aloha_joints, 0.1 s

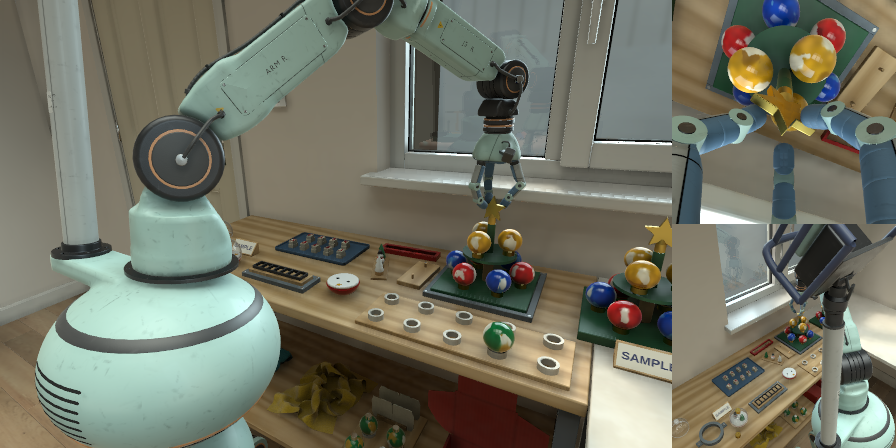R joints 34 41 71 5 61 -122, 496 -342 204, 0 0 -100, 7 100 -1, 31, tips 0 -24 146, 21 12 146, -20 11 146. Torso joints 267. Base. Camera -394 -516 450, 79 52 -32, 54 -84 -4
[0.592, 0.718, 1.234, 0.086, 1.069, -2.125, 0.22, 0.000, -0.024, 0.146, 0.021, 0.012, 0.146, -0.020, 0.011, 0.146, 0.267, 0.000, 0.000, 0.000]

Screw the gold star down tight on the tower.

[0.596, 0.731, 1.209, 0.086, 1.083, -1.804, 0.25, 0.000, -0.026, 0.147, 0.022, 0.013, 0.146, -0.022, 0.013, 0.146, 0.267, 0.000, 0.000, 0.000]
